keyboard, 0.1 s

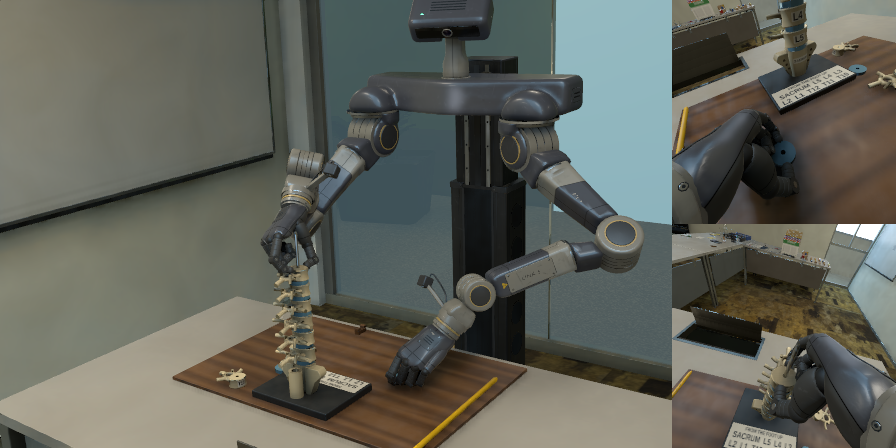R -99 513 1517, 26 90 -34, -71 -6 -70, 17, tips 17 24 107, 18 68 107, 6 45 63, -10 43 56, -22 42 51. L 93 774 1574, -29 91 31, 72 0 70, 19, tips 17 -22 106, 17 -69 107, 6 -44 73, -10 -40 65, -22 -39 58. Base. Camera 780, -2 27 96, 100 6 0

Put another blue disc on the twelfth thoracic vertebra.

R> z5 thumb -1 -2 0 index -1 2 0 L> a1 r10 s1 x16 thumb 0 2 1 index -1 -1 2 middle 0 0 -1 ring 0 0 -2
